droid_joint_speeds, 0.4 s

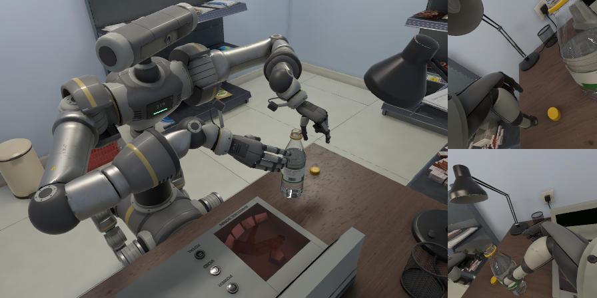R joints 113 35 -81 127 -144 51 -48, 598 101 206, 2 88 -47, 100 -2 0, 81, tips 13 -10 103, 18 87 105, 3 89 105, -10 90 102, -24 88 86. L joints 144 87 -114 139 -134 70 -110, 580 322 119, 20 6 -98, -96 -18 -21, 37, tips 13 -5 105, 12 -73 105, 5 -36 62, -9 -34 55, -18 -33 50. Torso joints 149. Camera 1021 -383 661, -64 51 -58, 65 76 -6

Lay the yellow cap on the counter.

[0.00, 0.00, 0.00, 0.00, 0.00, 0.00, 0.00, 0.00, 0.000, 0.000, 0.000, 0.000, 0.000, 0.000, 0.000, 0.000, 0.000, 0.000, 0.000, 0.000, 0.000, 0.000, 0.000, 0.02, 0.06, 0.04, 0.07, -0.05, 0.03, -0.02, 0.54, 0.000, 0.000, 0.000, 0.000, 0.000, 0.000, 0.000, 0.000, 0.000, 0.000, 0.000, 0.000, 0.000, 0.000, 0.000, 0.000]
